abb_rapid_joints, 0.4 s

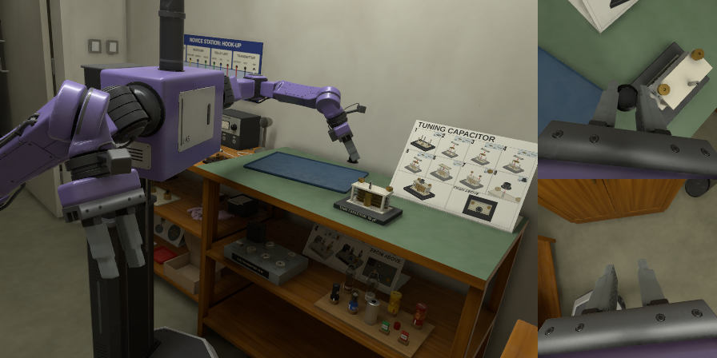R joints -49 47 -100 130 31 123 -30, 303 -551 200, 39 -14 -91, -33 -95 1, 31. L joints 111 92 70 121 43 80 25, 508 427 155, 52 13 -84, 25 -97 0, 27. Torso joints 753. Base. Camera 622 -971 511, -27 91 -32, 95 31 9
T_ROB_R: MoveAbsJ [-49.0,47.0,-100.0,130.2,31.4,123.5,-29.5], vmax, fine, tool0;
T_ROB_R: g_MoveTo 30.6;
T_ROB_L: MoveAbsJ [110.9,91.6,69.6,120.5,43.4,79.7,25.3], vmax, fine, tool0;
T_ROB_L: g_MoveTo 27.4;
Set_torso [753.5];
Set_base [0.0,0.0,0.0];

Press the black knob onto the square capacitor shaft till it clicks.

T_ROB_L: MoveAbsJ [109.3,74.0,68.5,113.1,49.9,72.1,28.1], vmax, fine, tool0;
T_ROB_L: g_MoveTo 0.0;
Set_base [0.1,0.0,0.0];
